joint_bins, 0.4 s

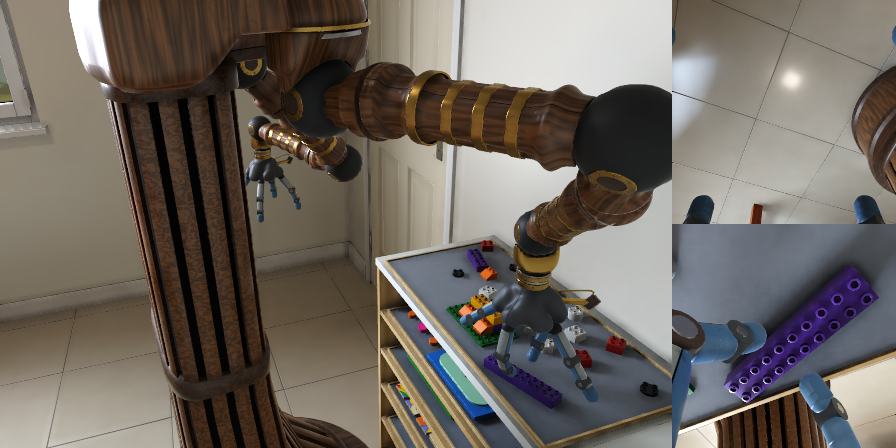R joints 72 95 -134 129 62 -53 -128, 421 -385 57, 0 1 -100, -98 -21 0, 45, tips 0 -32 179, 143 0 160, 0 33 179, -146 0 158. L joints 10 44 92 104 -44 -99 38, 250 729 17, 0 0 -100, 86 -50 0, 195, tips 0 110 179, 110 0 179, 0 -110 179, -110 0 179. Torso joints 415. Base. Camera -239 -1031 767, 36 83 -42, 91 -41 -4

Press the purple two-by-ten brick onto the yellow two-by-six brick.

128 128 126 126 129 130 125 59 128 128 128 128 128 128 128 128 128 128 128 128 128 128 129 128 128 128 128 255 128 128 128 128 128 128 128 128 128 128 128 128 129 128 128 128
